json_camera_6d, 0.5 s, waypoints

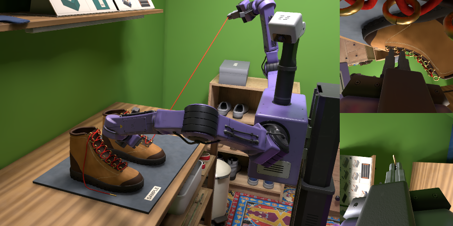R 309 -492 1719, -63 3 78, 50 78 38, 3. L -133 108 1314, 22 30 93, -76 -55 36, 12. Base. Camera 671, 4 -94 -34
{"right": {"position": [0.309, -0.492, 1.719], "rotation": [0.598, -0.626, 0.501, 0.501, 0.779, 0.377], "gripper": 0.003}, "left": {"position": [-0.133, 0.108, 1.314], "rotation": [-0.614, 0.782, -0.104, -0.757, -0.547, 0.356], "gripper": 0.012}, "base": [0.000, 0.000, 0.000]}

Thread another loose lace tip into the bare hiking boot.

{"right": {"position": [0.310, -0.493, 1.720], "rotation": [0.601, -0.625, 0.499, 0.499, 0.781, 0.377], "gripper": 0.000}, "left": {"position": [-0.132, 0.108, 1.314], "rotation": [-0.614, 0.782, -0.104, -0.757, -0.547, 0.356], "gripper": 0.012}, "base": [0.000, 0.000, 0.000]}
